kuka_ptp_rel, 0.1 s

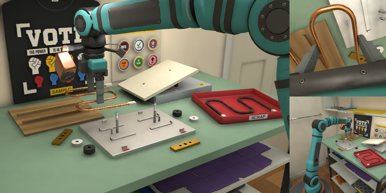R joints -15 16 84 0 80 -68, 794 189 97, 0 0 -100, -99 13 0, 79. Camera -69 590 432, 78 -53 -34, -56 -83 2

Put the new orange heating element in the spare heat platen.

PTP_REL {A1 0.40, A2 -1.23, A3 1.51, A4 0.05, A5 -0.26, A6 7.55}
GRIP(69.0)
